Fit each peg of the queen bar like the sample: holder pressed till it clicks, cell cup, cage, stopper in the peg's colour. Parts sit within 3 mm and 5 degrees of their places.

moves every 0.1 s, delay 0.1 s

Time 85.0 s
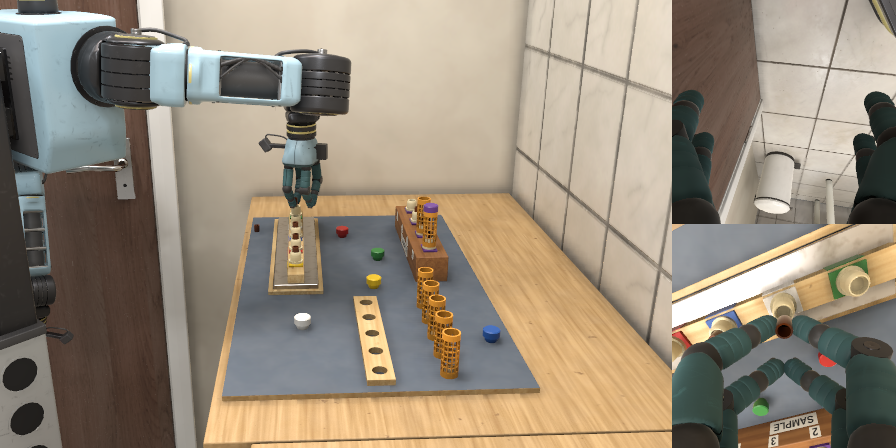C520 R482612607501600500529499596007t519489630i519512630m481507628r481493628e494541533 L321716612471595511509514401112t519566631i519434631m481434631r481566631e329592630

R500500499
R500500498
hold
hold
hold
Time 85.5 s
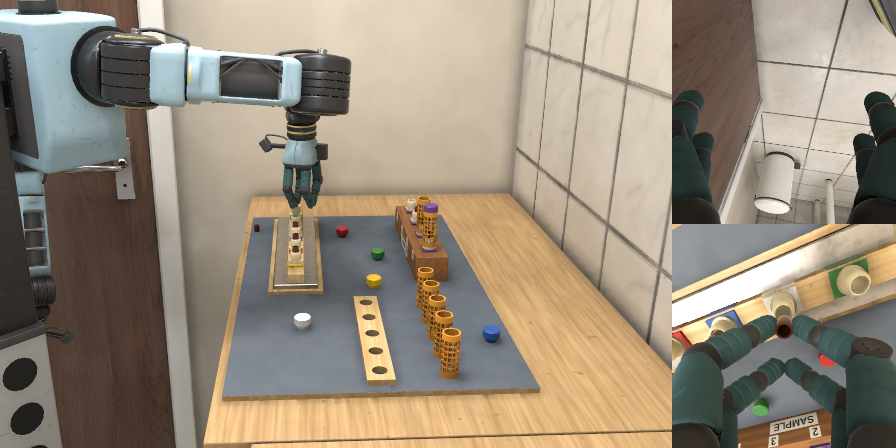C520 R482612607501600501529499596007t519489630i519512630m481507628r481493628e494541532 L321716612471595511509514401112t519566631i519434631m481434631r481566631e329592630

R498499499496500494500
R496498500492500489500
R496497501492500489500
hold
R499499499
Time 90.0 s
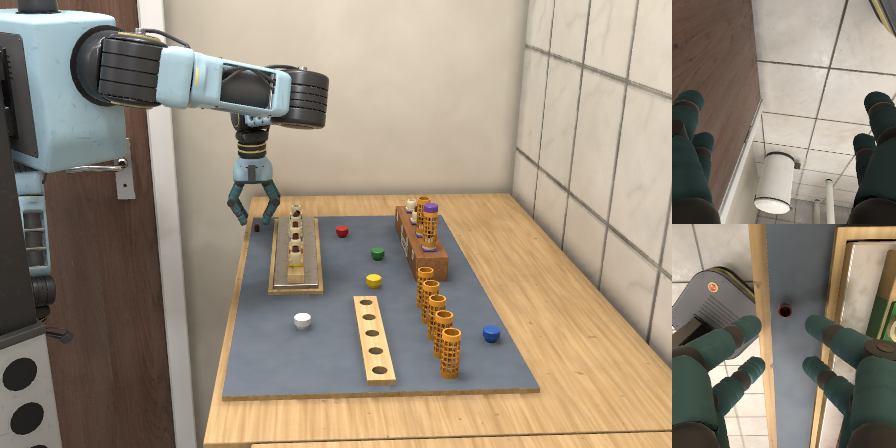C520 R456625619501600500600499507030t519477631i519523631m481523631r481477631e485550551 L321716612471595511509514401112t519566631i519434631m481434631r481566631e329592630

R501520500t500503500i500498500m500498500r500503500
R500513499t500504499i500492498m500493498r500507498
R500505499500500500500t500503500i500497500m500497500r500503500
Rt500503500i500495499m500495499r500505499
Rt500504499i500493498m500493498r500506498
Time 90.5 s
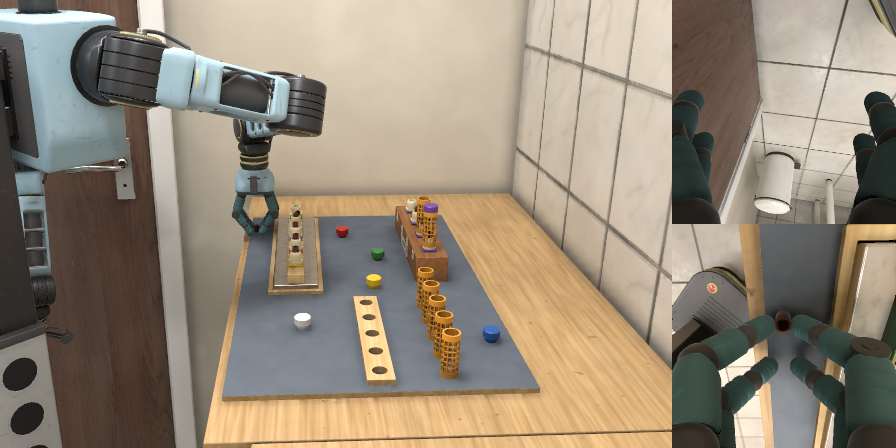C520 R456631619500600500600500507010t519487631i519513631m481512631r481488630e484553551 L321716612471595511509514401112t519566631i519434631m481434631r481566631e329592630

Ri500493497
Rt500505498i500492497m500494498r500505498
R499498499
R500489499
R504478499
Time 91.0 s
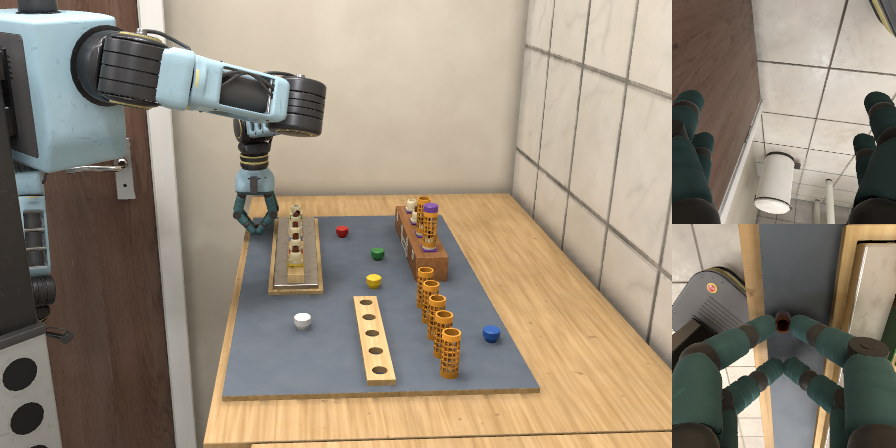C520 R456631619500600500600500507007t519488630i519511630m481506629r481492629e483553551 L321716612471595511509514401112t519566631i519434631m481434631r481566631e329592630

R517465499
R530457499e512477489
R543456499
R548462500
R543477499
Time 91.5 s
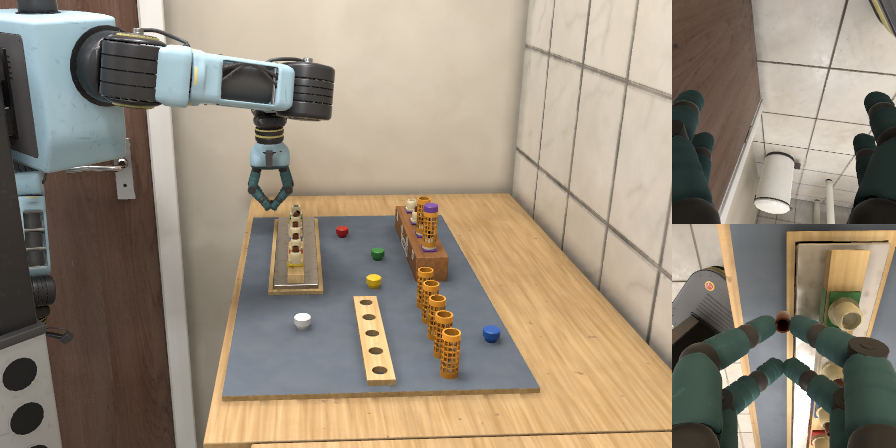C520 R467615619500600500600500507007t519488630i519511630m481506629r481492629e487546548 L321716612471595511509514401112t519566631i519434631m481434631r481566631e329592630

R532491499
R518499499
hold
hold
hold
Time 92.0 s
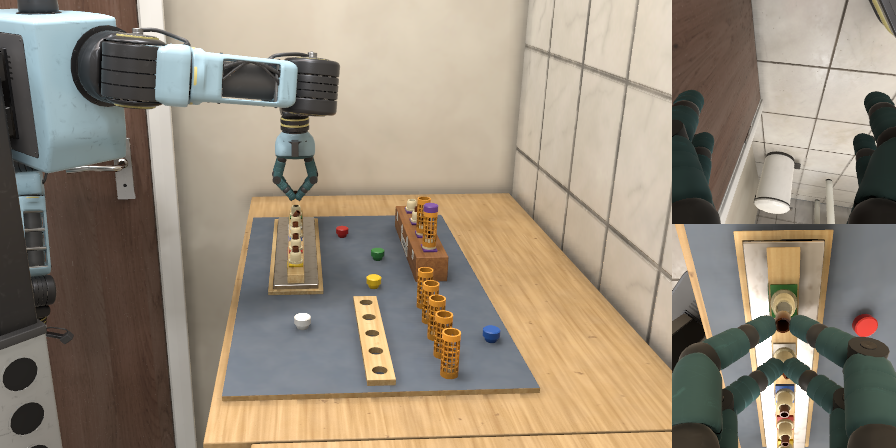C520 R477612620499600500600501507007t519488630i519511630m481506629r481492629e489544545 L321716612471595511509514401112t519566631i519434631m481434631r481566631e329592630

R499507499
R500513499
R500515499
R500511499
R499508499
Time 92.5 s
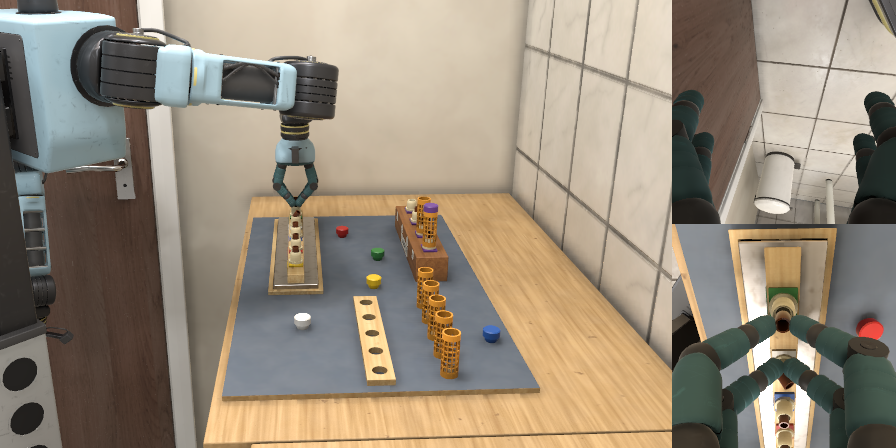C520 R478616620500600500600500507007t519488630i519511630m481506629r481492629e489545545 L321716612471595511509514401112t519566631i519434631m481434631r481566631e329592630

R499506499
hold
hold
hold
hold
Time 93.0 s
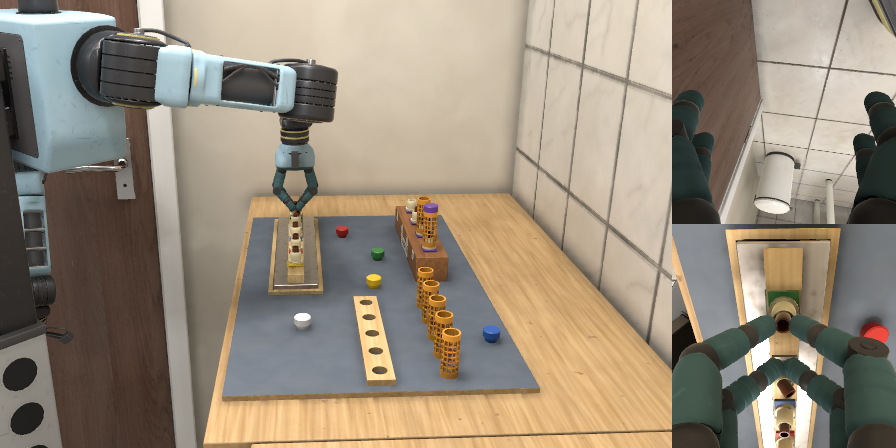C520 R477618620500600500600500507007t519488630i519511630m481506629r481492629e488546546 L321716612471595511509514401112t519566631i519434631m481434631r481566631e329592630

hold
hold
hold
hold
hold
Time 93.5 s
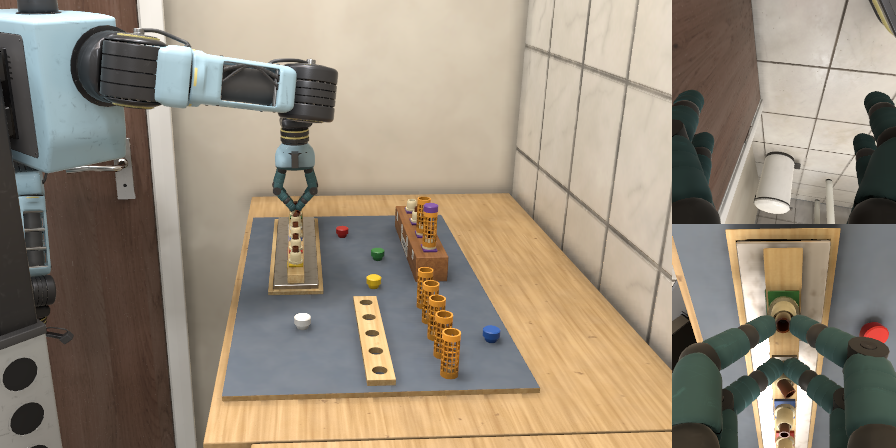C520 R477618620500600500600500507007t519488630i519511630m481506629r481492629e488546546 L321716612471595511509514401112t519566631i519434631m481434631r481566631e329592630

Rt500503500i500496499m500499500r500501500
R500498499t500501500i500499500m500499500r500501500
Rt500498500i500502500m500502500r500498500
Rt500496500i500504500m500504500r500496500
Rt500490500i500510500m500512501r500490501
